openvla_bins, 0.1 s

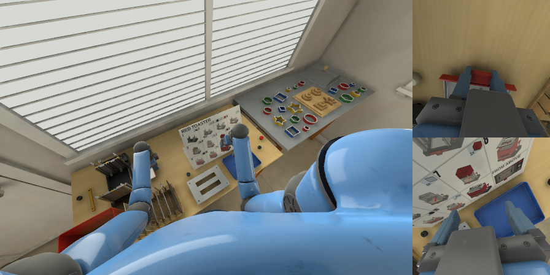R 143 40 834, -4 30 95, 99 -13 8, 94. L -333 183 897, 1 56 83, 51 71 -49, 39. Base. Camera 874, 0 -56 -83

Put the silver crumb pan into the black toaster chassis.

128 128 128 128 128 128 255 126 128 127 128 128 128 0 128 128 128
